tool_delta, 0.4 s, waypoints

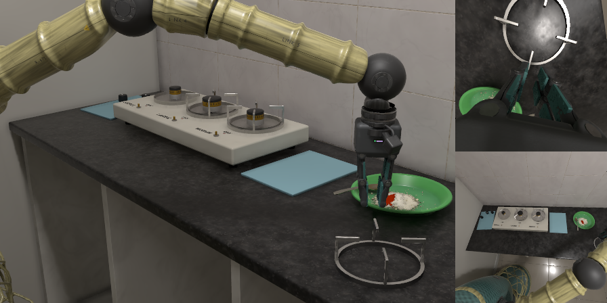R 271 486 1096, -1 100 0, -99 -1 13, 21. Base. Camera 597, -1 34 94, 100 2 0

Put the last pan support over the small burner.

R519488508501500496500 B500500500
